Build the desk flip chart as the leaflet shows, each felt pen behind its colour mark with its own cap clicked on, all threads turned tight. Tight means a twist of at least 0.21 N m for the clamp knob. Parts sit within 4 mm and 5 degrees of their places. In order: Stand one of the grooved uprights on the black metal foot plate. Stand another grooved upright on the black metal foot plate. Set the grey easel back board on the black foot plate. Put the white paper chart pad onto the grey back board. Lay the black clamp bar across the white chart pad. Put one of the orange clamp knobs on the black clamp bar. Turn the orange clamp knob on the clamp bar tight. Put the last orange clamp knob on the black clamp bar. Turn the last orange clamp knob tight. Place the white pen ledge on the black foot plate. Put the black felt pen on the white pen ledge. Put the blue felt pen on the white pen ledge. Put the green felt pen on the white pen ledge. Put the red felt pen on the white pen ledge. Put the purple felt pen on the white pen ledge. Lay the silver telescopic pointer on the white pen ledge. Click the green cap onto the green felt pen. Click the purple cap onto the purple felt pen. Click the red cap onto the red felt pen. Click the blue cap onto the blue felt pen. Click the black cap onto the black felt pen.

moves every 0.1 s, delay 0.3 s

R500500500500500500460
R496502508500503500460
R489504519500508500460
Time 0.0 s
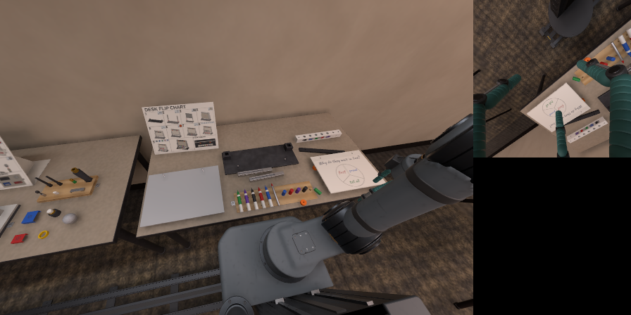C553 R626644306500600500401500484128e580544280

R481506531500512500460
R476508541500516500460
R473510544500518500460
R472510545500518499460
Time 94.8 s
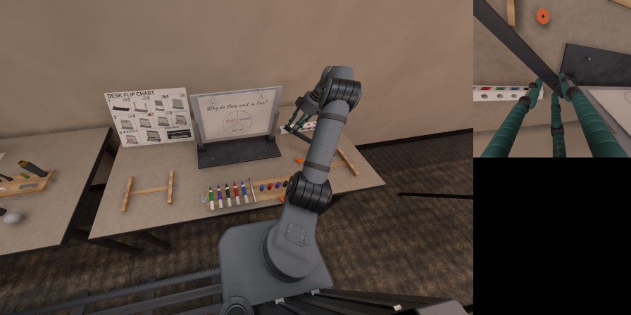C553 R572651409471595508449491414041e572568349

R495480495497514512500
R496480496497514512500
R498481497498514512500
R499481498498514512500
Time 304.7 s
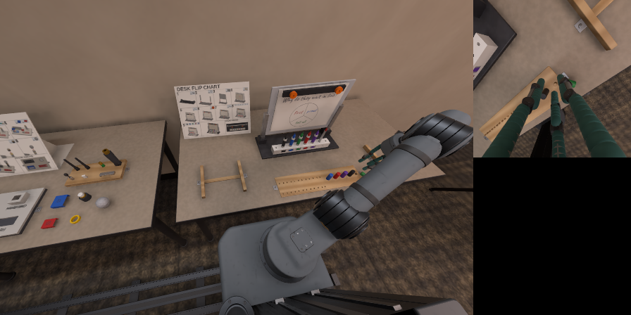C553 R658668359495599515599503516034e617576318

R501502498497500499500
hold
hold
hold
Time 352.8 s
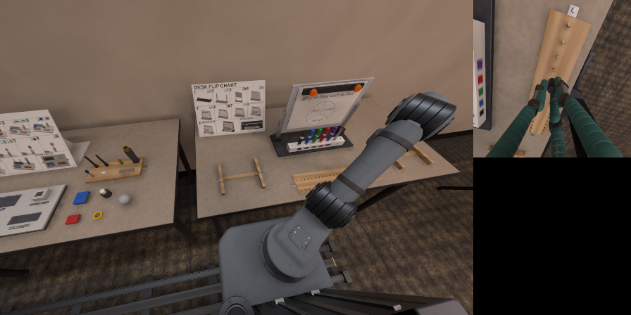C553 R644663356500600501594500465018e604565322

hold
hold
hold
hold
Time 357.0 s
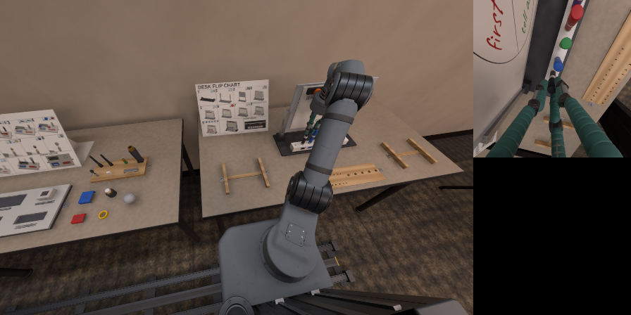C553 R591649401498600505594503465018e570562344

R501507499e502501501
R500507501e501501501
hold
hold
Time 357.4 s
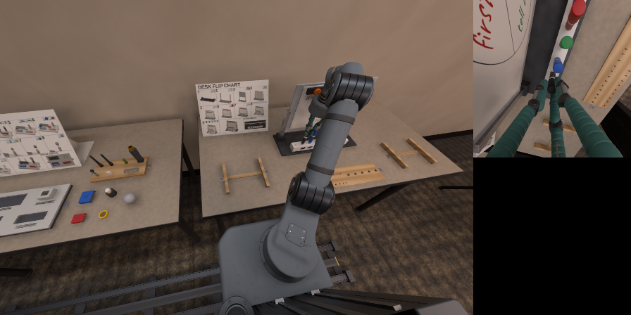C553 R591652401499600506594503465018e570563345

R500500501
R500494501
R500493500
R500495500
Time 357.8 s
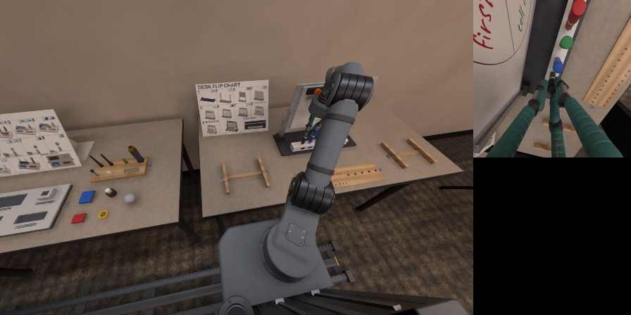C553 R591651401499600505594503465018e570563344

hold
hold
hold
hold
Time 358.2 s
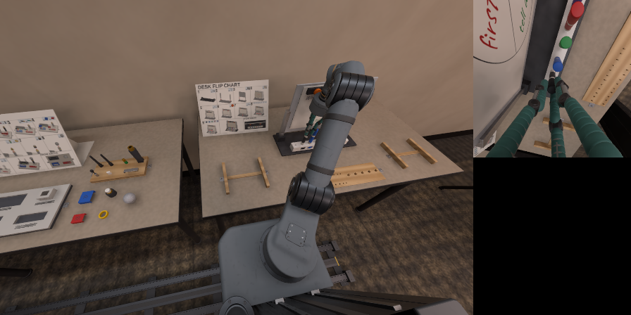C553 R590650401498600505594503465018e570562344

hold
hold
R500499501
hold
R500500501
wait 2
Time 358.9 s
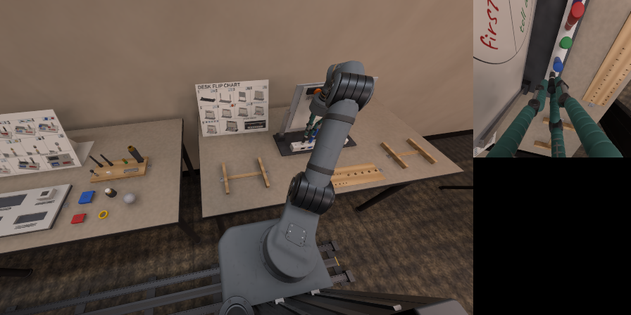C553 R590650401498600505594503465018e570563344

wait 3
R500504501
R500507501
R500505501
R500502501
hold
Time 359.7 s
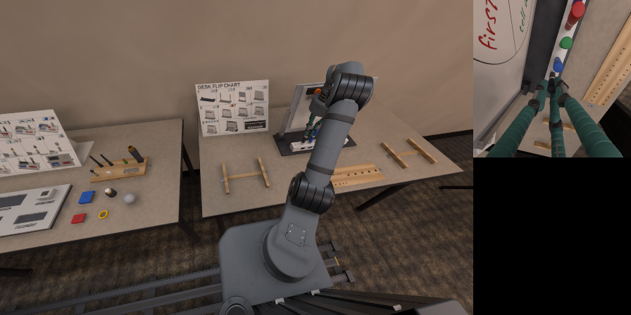C553 R590651401499600505594503465018e570563344

hold
R500500501501500500511
hold
hold
hold
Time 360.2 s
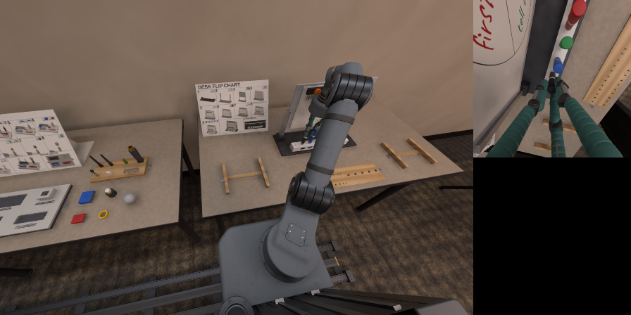C553 R590652401499600505594503465019e570563344

hold
hold
hold
hold
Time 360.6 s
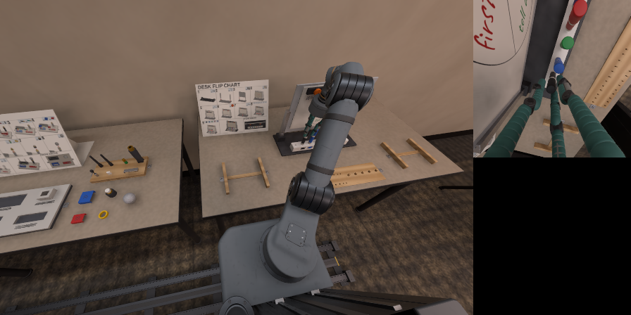C553 R590652401499600506594503465029e570563344

hold
R500488500
R500477499500500500540
R501476495500500500540
R502482491499500500540
R503487486500500500540
R504492479500500500540
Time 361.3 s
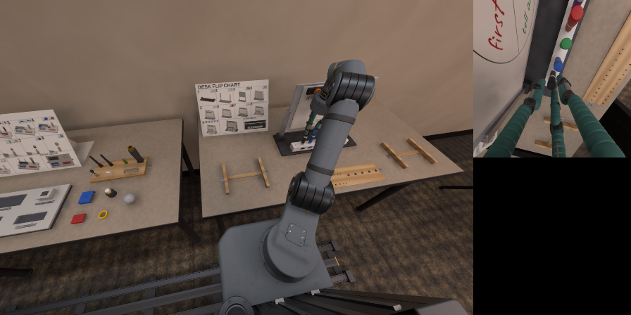C553 R590646401499600506594503465031e570561343

R506492467500500500540
R507491457499500500540
R508491452499500500540
R508492452499500500540e501484461
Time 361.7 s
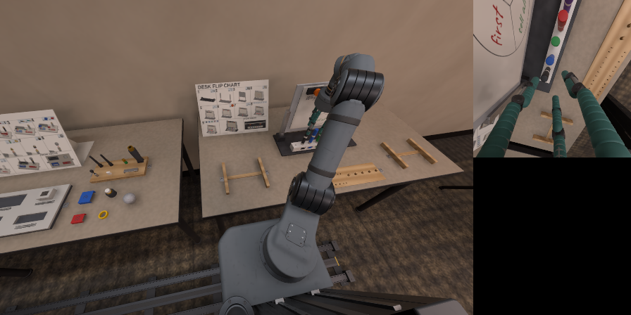C553 R592640392499600506594503465067e569555333

R507493459499500501538
R506494468
R503497483
R500500495
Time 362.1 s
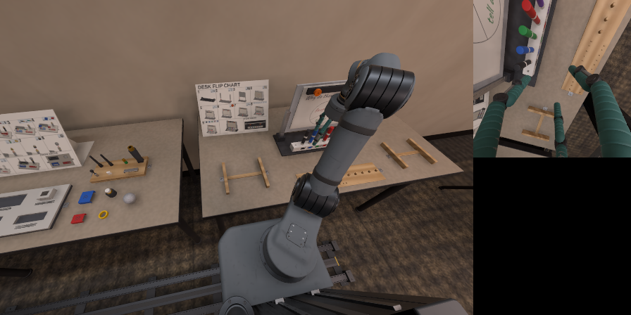C553 R595637375500600506594503465099e568549320

hold
hold
hold
hold
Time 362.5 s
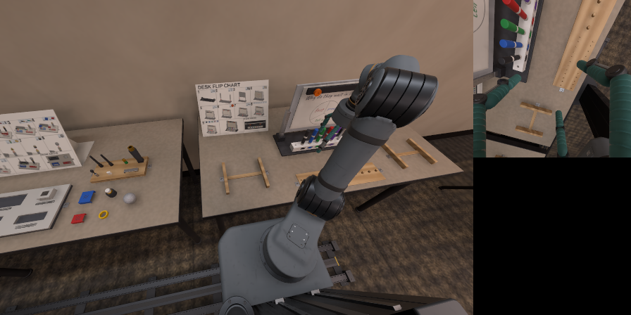C553 R596635366499600506594503465128e568546313

hold
hold
hold
hold
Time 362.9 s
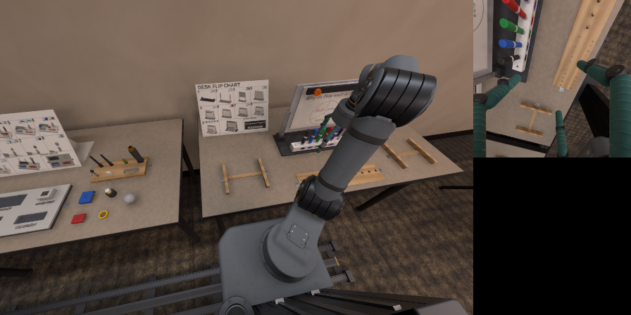C553 R596635366498600505594503465128e568547313

hold
hold
hold
hold
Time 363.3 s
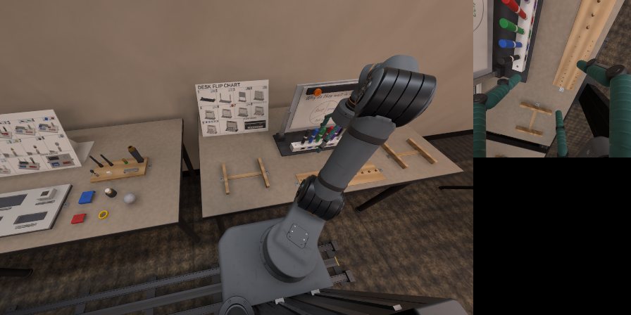C553 R596635366499600505594503465128e568547313

done
